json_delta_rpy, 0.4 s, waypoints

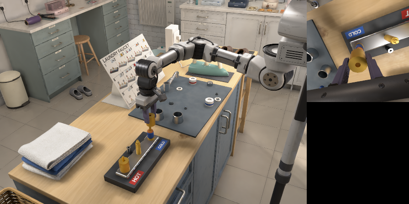R 641 328 159, -1 -1 -100, 7 100 -1, 37. Base. Camera 106 1108 838, 46 -70 -54, -85 -52 -5

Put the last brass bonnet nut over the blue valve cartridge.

{"arm": {"position": {"x": 3.2, "y": 3.4, "z": -24.8}, "rotation": {"roll": 0.2, "pitch": -0.4, "yaw": 0.5}, "grip": 0.25}, "base": {"forward": -0.5, "left": 0.0, "turn_left": 0.0}}
